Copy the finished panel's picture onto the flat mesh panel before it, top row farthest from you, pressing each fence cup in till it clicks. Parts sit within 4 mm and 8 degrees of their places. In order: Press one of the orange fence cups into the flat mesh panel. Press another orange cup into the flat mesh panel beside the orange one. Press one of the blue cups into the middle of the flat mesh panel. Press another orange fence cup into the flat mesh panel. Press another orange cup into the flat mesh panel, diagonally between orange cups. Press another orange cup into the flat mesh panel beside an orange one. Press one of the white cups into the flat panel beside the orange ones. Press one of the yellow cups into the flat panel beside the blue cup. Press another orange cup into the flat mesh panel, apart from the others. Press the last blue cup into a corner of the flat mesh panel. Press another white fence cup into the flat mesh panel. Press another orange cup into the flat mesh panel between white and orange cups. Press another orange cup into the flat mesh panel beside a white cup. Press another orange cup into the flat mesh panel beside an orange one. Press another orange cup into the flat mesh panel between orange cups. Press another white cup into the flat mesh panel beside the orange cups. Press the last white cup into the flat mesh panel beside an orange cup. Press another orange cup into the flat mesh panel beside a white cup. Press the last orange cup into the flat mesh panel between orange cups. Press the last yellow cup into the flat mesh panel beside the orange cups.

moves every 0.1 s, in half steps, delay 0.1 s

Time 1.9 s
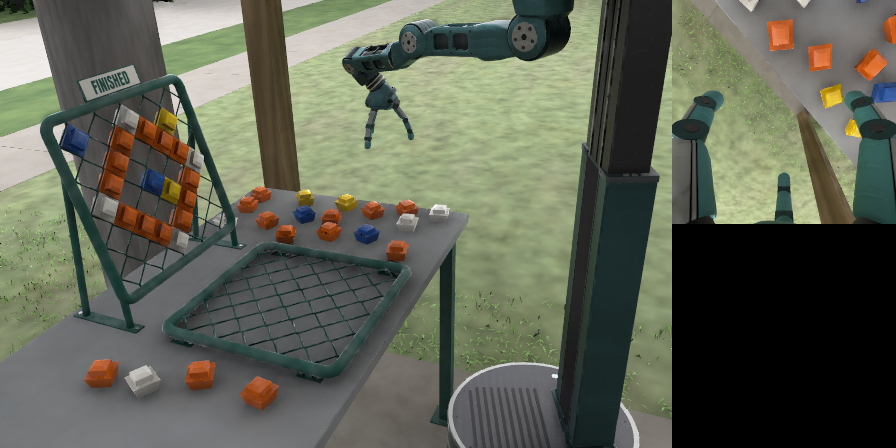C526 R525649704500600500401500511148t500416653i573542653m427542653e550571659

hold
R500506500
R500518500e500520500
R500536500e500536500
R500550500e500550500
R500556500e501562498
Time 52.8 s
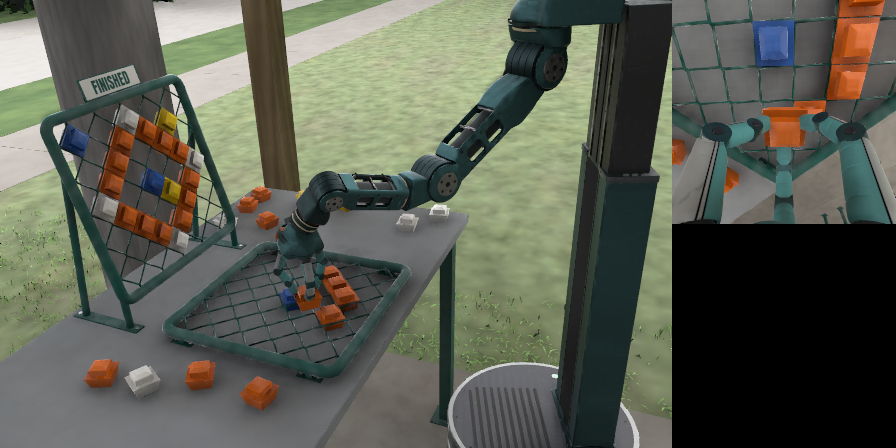C526 R472678533501600500598499481035t500475652i524514652m479512651e547629562

R494518493t501519492i478483488m520489490
R498512501500500500500t501515494i483486491m515491493
Ri483485491
Ri483485491
Ri483485491
R500504500i483485491
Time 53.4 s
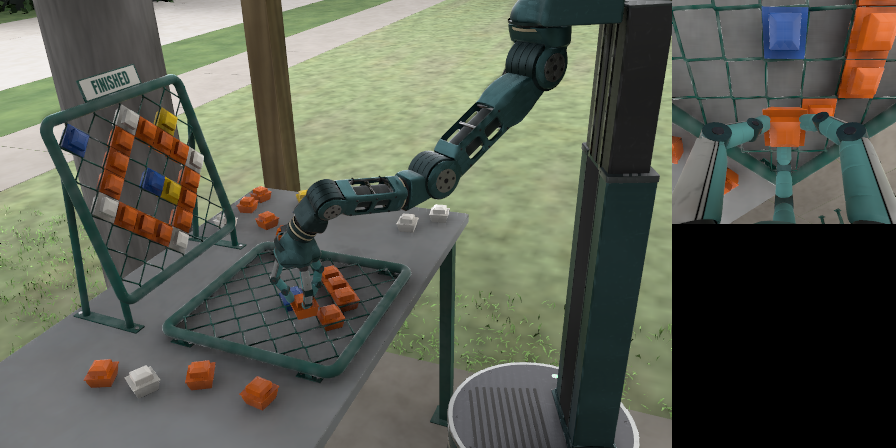C526 R471681531500600500598500482035t500474652i525514652m479512651e545626560

R500520500i483485491
R501540498i483485490
R501550498i483485490m515491493
R502550499t501516493i483485490
R500548500t501516493i483485490
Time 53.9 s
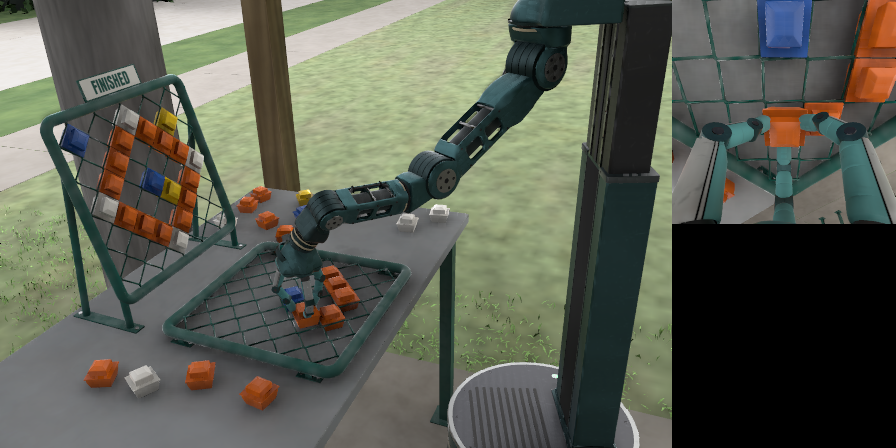C526 R471688530500600500598500482035t500474652i525514652m479512651e545626560

R499548502t501516493i483485490m514492493
R501540502i480489491m518490491
R501542502t500518493i477487490m521488489
R501520502t500520491i475486488m523487487
R502498501t500521490i474485487m524486486
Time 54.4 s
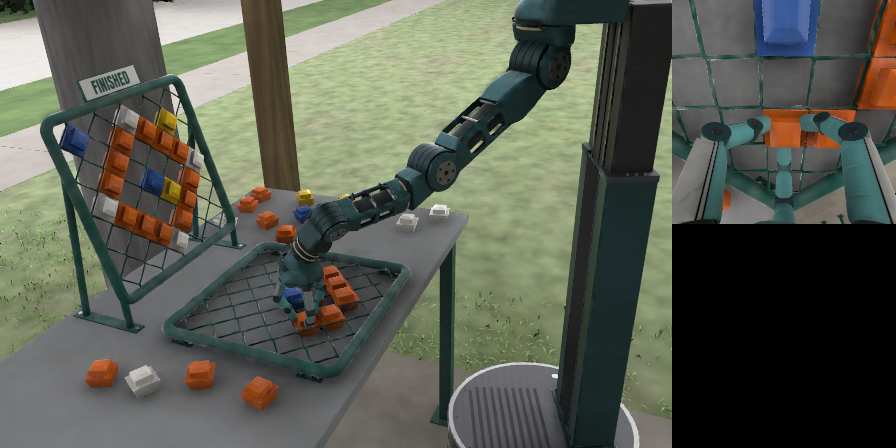C526 R471693530499600500598501482035t500475651i525514651m479512651e543622559

R502494501t500521491
hold
R502494501498498501500
R501494502
hold
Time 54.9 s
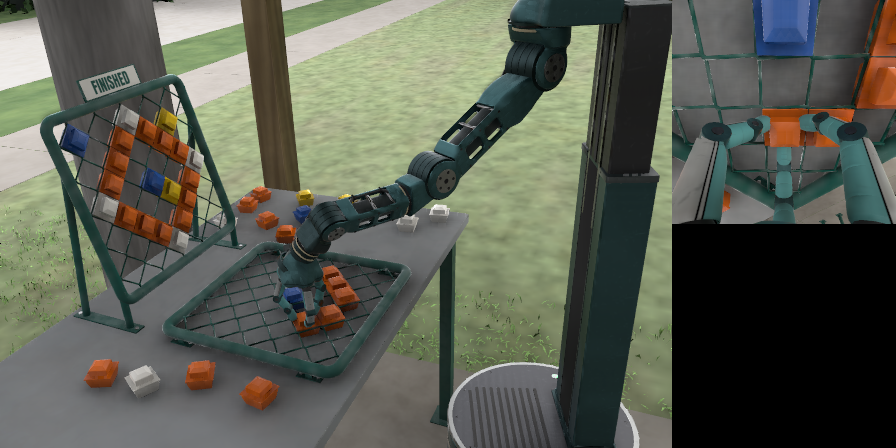C526 R471693530500600500598500483035t500475652i524514651m479512651e546626560

Rt500516493i480489491m518489491
R501496502t500506498i493496498m507496498
R501498502t500499500i501500500m499500500
R501494502t500499500
R501486502t500499499i501501499m499501499
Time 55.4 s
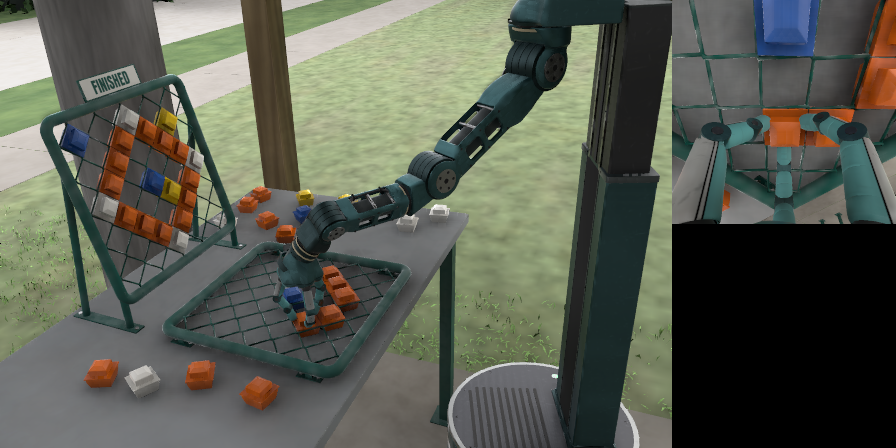C526 R471692530500600500599500483037t500473652i526515652m478513652e545626560

R503462505500502500500t500498499i501501499m499501499
R507444512500504500500t500494500i505503500m494503500
R527454538500510500500t500489501i509505501m490506501
R549478566500516500500i507504501m490506501
R562494587499520498500
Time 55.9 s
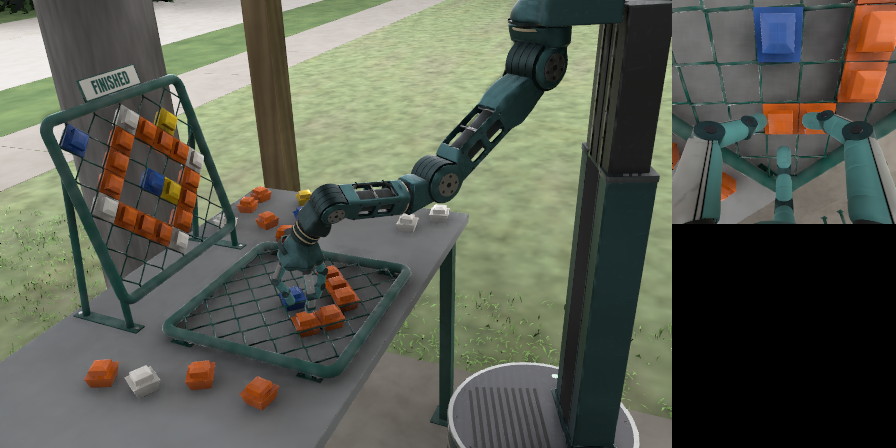C526 R475683536499600500598501478055t500464652i532519652m471517652e551636565

R565498595501524498500t500498500
R568502598501524498500
R569504597501524498500
R569502597501524498500
R568502598502526499500
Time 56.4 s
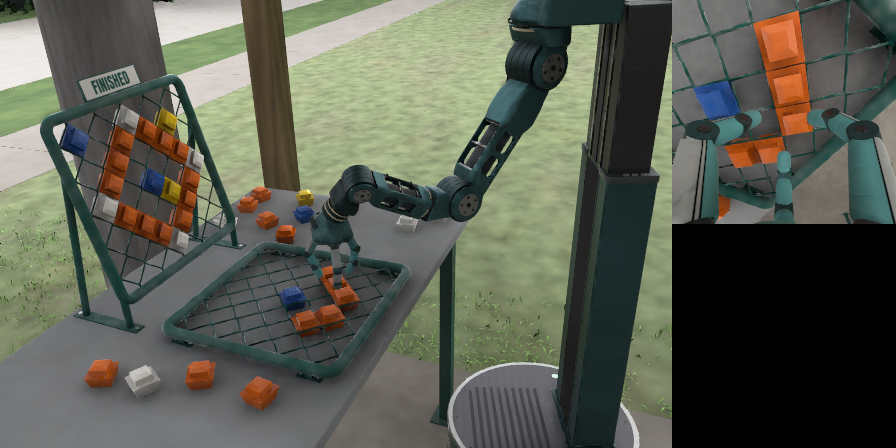C526 R490682557500600500592500461062t500461652i534520652m466520652e563649575

R568502600502526499500
R568502600499524498500
R568502598499524498500
R568502598501524498500
R567502596502524499500
